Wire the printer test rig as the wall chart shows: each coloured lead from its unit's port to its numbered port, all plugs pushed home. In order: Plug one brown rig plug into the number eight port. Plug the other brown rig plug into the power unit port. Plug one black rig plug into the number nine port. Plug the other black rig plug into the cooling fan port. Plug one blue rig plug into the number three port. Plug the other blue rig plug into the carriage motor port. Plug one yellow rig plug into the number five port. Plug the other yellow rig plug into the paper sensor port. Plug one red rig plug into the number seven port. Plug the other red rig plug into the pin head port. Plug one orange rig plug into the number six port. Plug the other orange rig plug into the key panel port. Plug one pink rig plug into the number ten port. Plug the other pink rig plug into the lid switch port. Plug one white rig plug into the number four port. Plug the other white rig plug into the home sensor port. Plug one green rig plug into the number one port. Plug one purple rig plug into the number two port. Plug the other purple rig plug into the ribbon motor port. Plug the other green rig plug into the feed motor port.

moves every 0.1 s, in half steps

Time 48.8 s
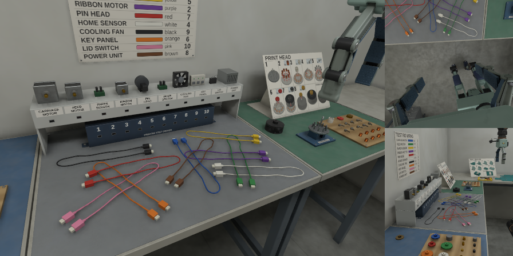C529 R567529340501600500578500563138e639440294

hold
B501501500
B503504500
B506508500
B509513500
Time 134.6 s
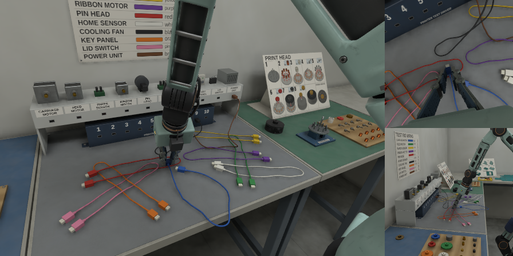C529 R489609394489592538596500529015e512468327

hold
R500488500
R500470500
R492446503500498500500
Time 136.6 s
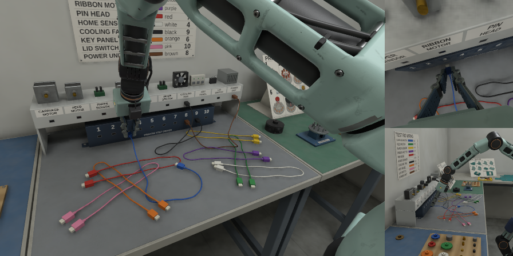C529 R454601419481590538589500545015e493487325

hold
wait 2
R496502504
R495502509
R495504511
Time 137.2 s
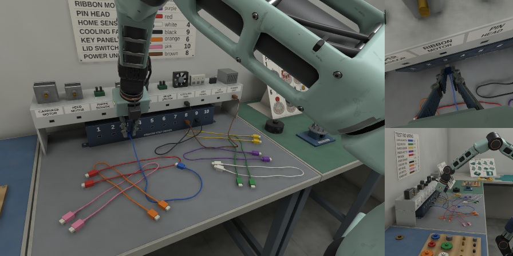C529 R453601420481590538589500545015e493488326

R496504510
R496506507
R495504509
R493502513
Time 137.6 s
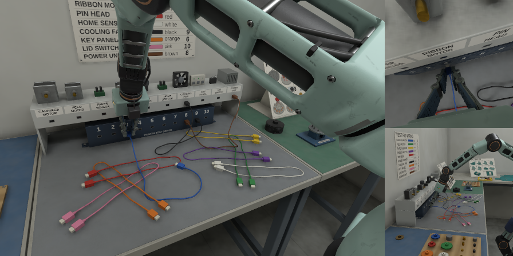C529 R453602422481590538590500545015e492490327

R492502517
R489502520
R488504524503500500500
R488504521
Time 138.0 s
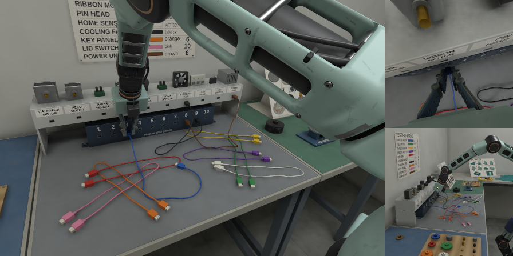C529 R452602424482591537589500545015e492493328

R490504519
hold
hold
R496502507
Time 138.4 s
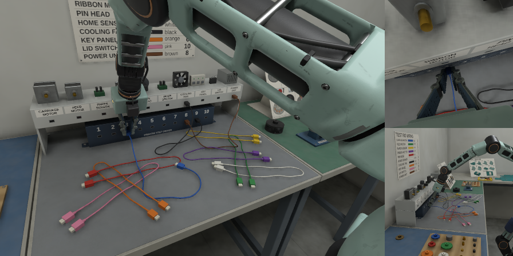C529 R452602424482591537589499545015e492493328

R500502500
R501500496
R503498494
R503498494
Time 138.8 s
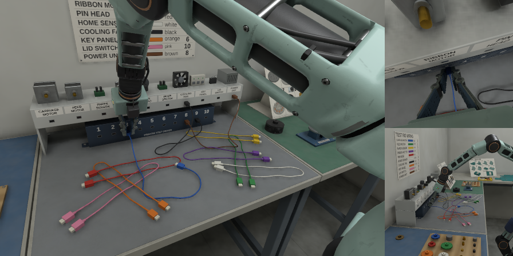C529 R452602424481590539589499545015e492491327

hold
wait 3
R503498494500500500511
hold
hold
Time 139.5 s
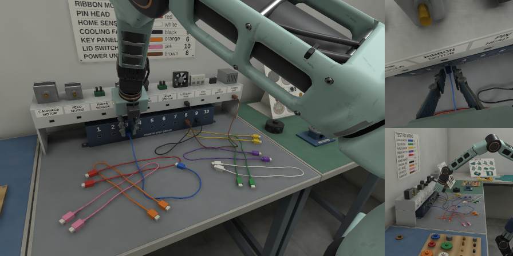C529 R452601423481590539589499545026e492490327

hold
hold
R499502504
hold
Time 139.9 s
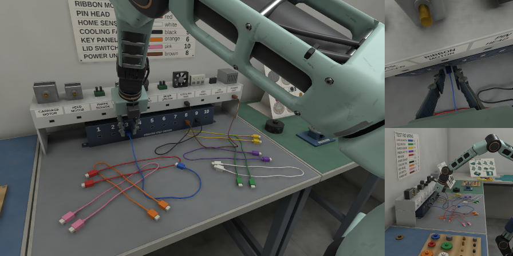C529 R452602423481590539589499545026e492491327

R500504500
R503504494
R504504493
R503502494
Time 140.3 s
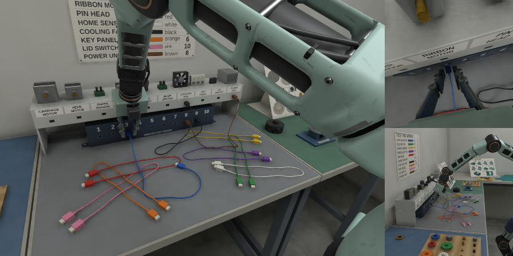C529 R452602423481590539589499545026e492491327

hold
hold
hold
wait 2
R500500500500500500474
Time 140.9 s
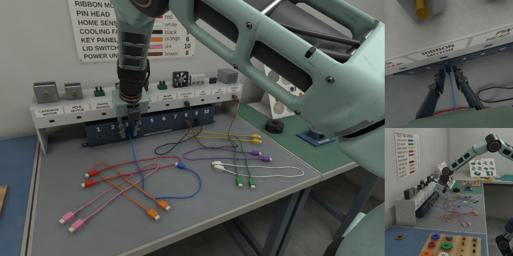C529 R452603422481590539589499545026e492490327

hold
hold
hold
hold
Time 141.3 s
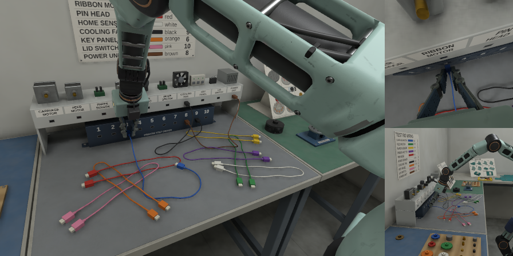C529 R452603422481590539589499545015e492490327

hold
R499500501
R496502507
R492502514
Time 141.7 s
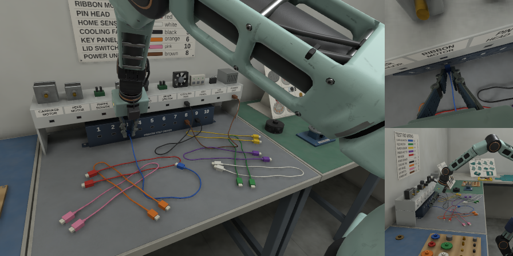C529 R452603422482591538589499545015e492491327

R489504520
R488504524
R486504526
hold
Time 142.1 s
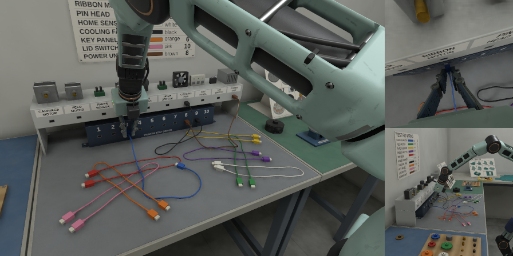C529 R452602423482591537589499545015e492493328

hold
R489504520
R495502511
R499502504
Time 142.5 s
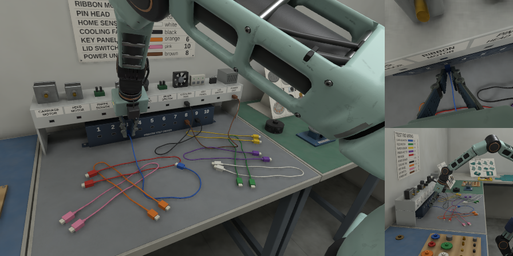C529 R452603423482591538589499545015e492492328

R499500501
R500500500
hold
hold
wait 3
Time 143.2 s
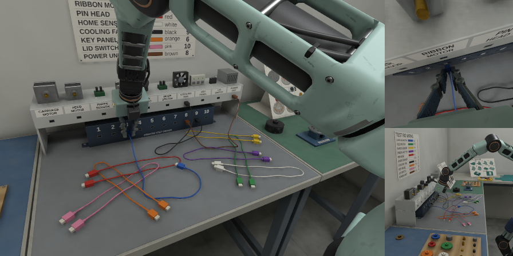C529 R452603422481590539589499545015e492490327

R500500500500500500510
hold
R500500500
hold
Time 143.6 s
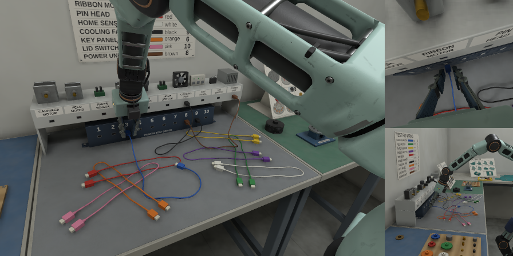C529 R452603422481590538589499545025e492490327

R500488497
R504470493
R507442484
R511412477e513442460
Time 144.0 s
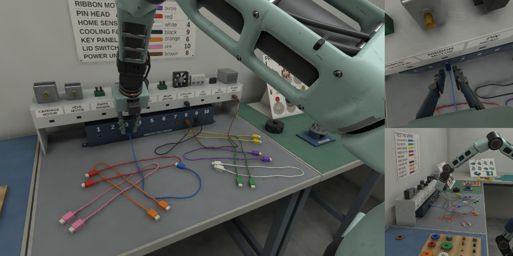C529 R453596421481590539589500545025e494485324

R528414463499492499500e530428460
R553444440494476497500e556416476
R578478431491462495500
R591502432490454493500
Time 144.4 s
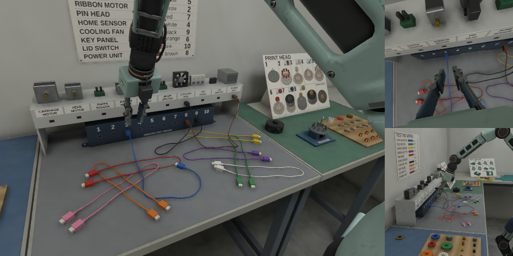C529 R464583409477592533581500559025e505468319

R596516437490452490500
R602520443490450490500
R604520447490452490500
R604520453493454490500
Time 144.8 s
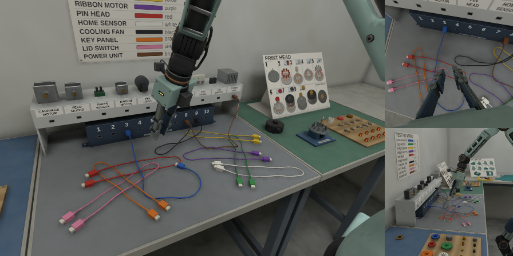C529 R485586396473595517555500584025e524458324

R594520460494460489500
R580518469494466492500
R560518478496476493500e520500511
R541518486498486496500e506502508
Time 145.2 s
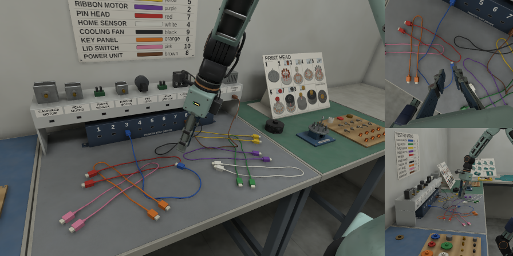C529 R503590388476597508531500595025e533456326

R521514492500492497500e502504507
R508508497499498499500
hold
hold
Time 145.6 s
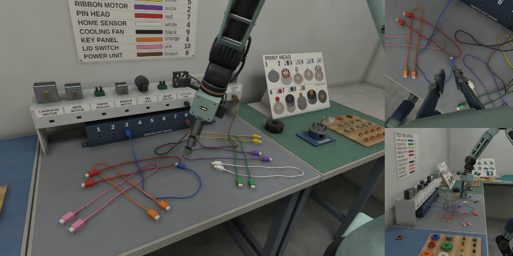C529 R505592387476597506528500596025e533456327

hold
hold
R496508504502504504500
R492518509503508508500
R490526510505516515500
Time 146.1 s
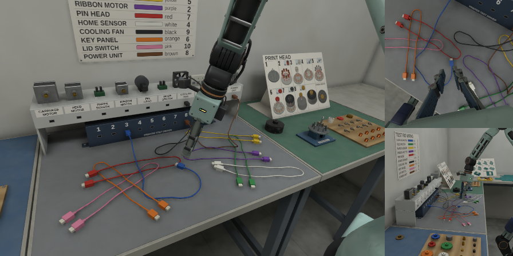C529 R505594388474596508531500595025e534457329

R489530512508522521500
R492538511509524520500
R493546513507520515500
R495544509504512510500
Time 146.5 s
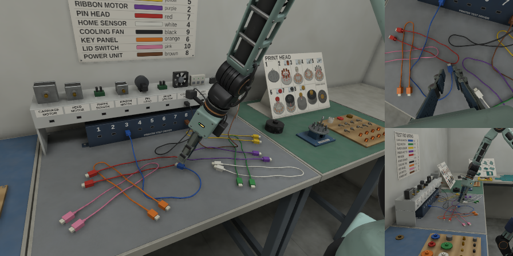C529 R502602390463591519546500589025e547461339

R497540506
R497530503
R499522501
hold
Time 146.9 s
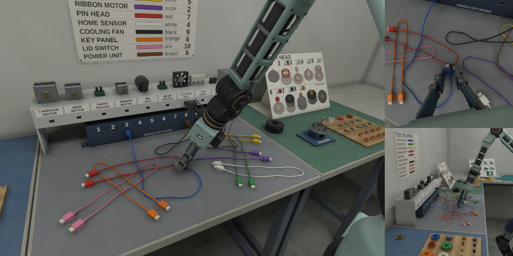C529 R502609391462590520547500588025e556468347

R500502500
hold
hold
hold
R500500500500500500475
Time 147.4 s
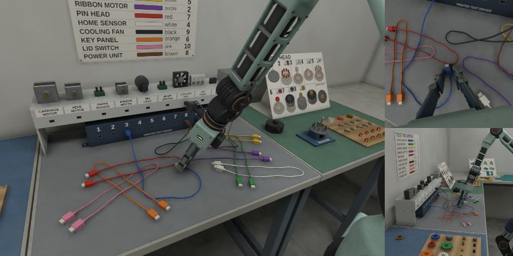C529 R502610391462590520547501588025e557469348

hold
hold
hold
hold
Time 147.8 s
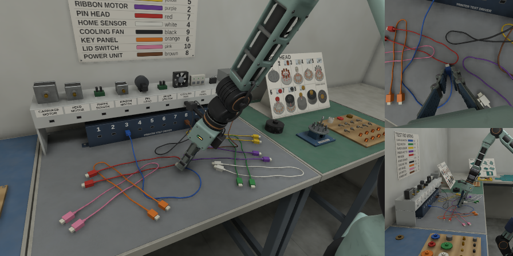C529 R502610391462590520547501588015e557469348

hold
R500490500
R499470501
R490446499500502500500
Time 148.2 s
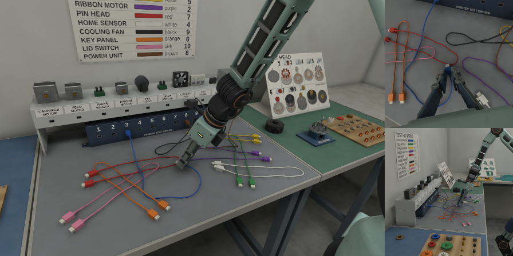C529 R502607391462590520547501588015e553466345

R477422498501506499500
R457410495500512497500
R433412494499516499500
R414424495500518500500
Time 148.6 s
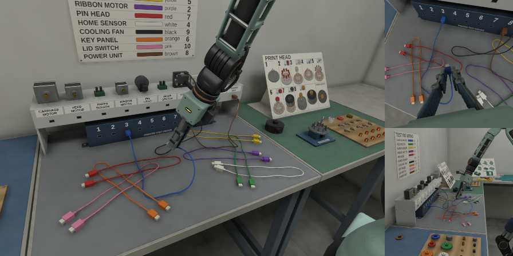C529 R492588391464590523554500584015e538454327

R402436492500520500500
R389446491500520500500
R385460492500520500500
R380468493501520501500
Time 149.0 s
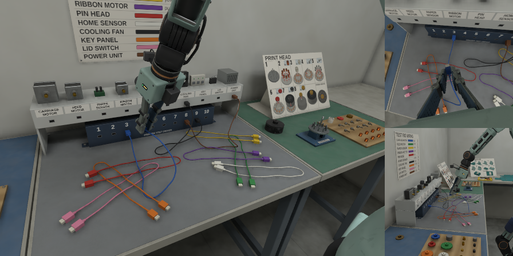C529 R470576390468591528566500575015e521453312

R378476491501520501500e413532447
R380482493501520501500e411544451
R378490494501518501500e413554458
R381498497501518501500e417564468
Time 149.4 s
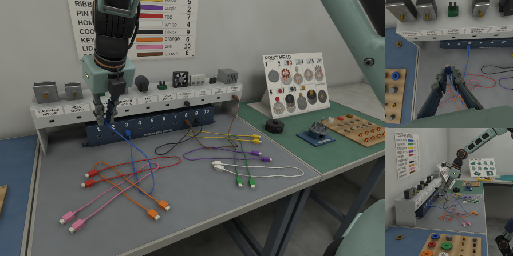C529 R444572389473591533576499565015e502463302

R380504498500520503500e420576476
R384512502500520503500e425586486
R390518508501520501500
R401524513501518501500
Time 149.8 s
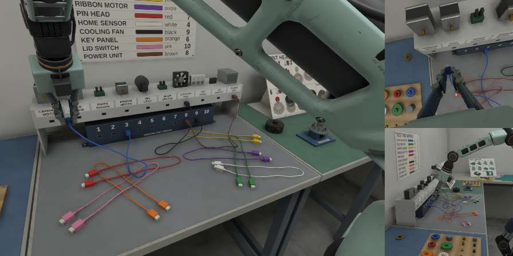C529 R418574390479591536585499552015e484482299

R423528517501516501500
R447526518502512504500
R469520520
R483512517500500503500
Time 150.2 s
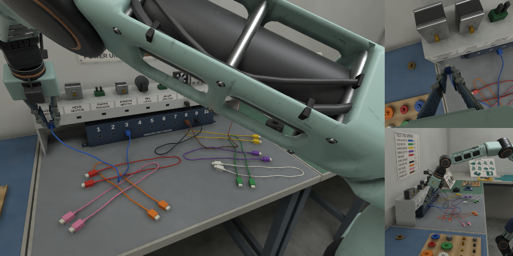C529 R406580394482590539590499544015e478498304

hold
hold
hold
hold
